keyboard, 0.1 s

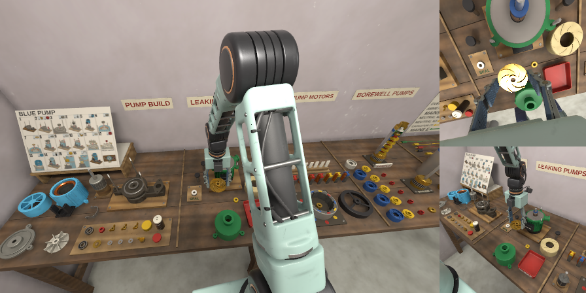R -9 639 482, 1 100 0, 100 -1 10, 74. Base. Camera 779, 0 66 75, 100 0 0

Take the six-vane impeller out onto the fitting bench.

> a1 f22 s3 x11
